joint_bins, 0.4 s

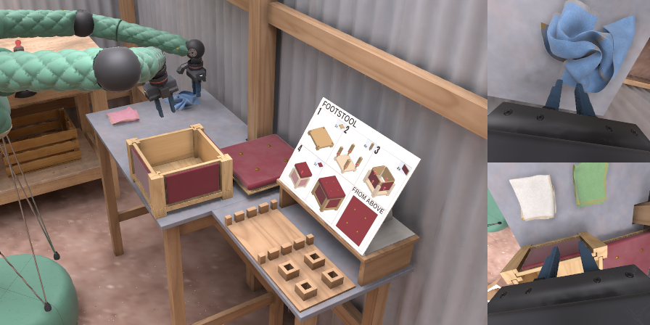R joints 112 55 -123 123 83 -67 -22, 678 -262 211, 17 0 -98, 98 0 17, 36. L joints 77 24 -91 62 -98 79 38, 985 150 48, 0 0 -100, 1 100 0, 25. Torso joints 725. Base. Camera 43 -1941 1103, 42 74 -53, 87 -49 1

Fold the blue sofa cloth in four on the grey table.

128 128 128 128 128 128 128 84 123 125 127 123 126 123 126 58 128 128 128 128
